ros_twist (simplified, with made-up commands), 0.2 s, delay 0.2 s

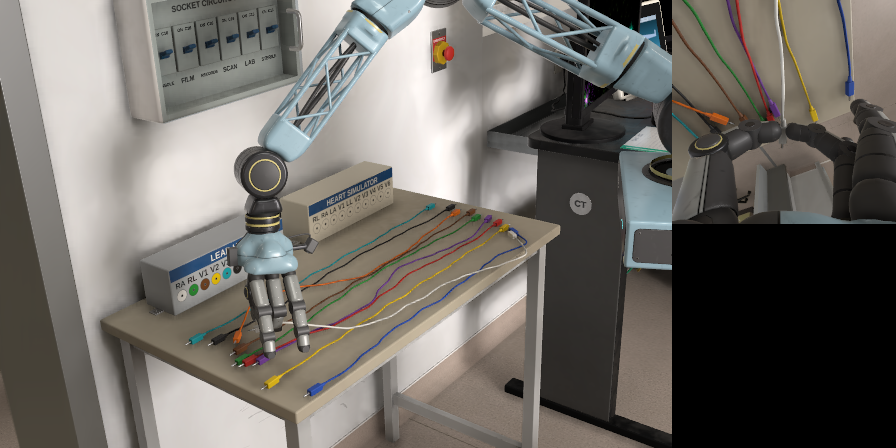R 764 285 71, -1 18 -98, -65 75 15, 4, tips 0 -16 157, 30 95 176, 0 12 159, -30 95 176. Base. Camera 259 1490 799, 27 -88 -38, -96 -27 -6

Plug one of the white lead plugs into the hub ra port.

twist: {linear: {x: 0.183, y: -0.132, z: -0.019}, angular: {x: 0.12, y: 0.06, z: -1.10}}
gripper: {position: 0.000}
thumb: {thumb_x: 0.000, thumb_y: 0.000, thumb_z: 0.000}
index: {index_x: 0.000, index_y: 0.000, index_z: 0.000}
middle: {middle_x: 0.000, middle_y: 0.000, middle_z: 0.000}
ring: {ring_x: 0.000, ring_y: 0.000, ring_z: 0.000}
cmd_vel: {linear: {x: 0.000, y: 0.000}, angular: {z: 0.00}}
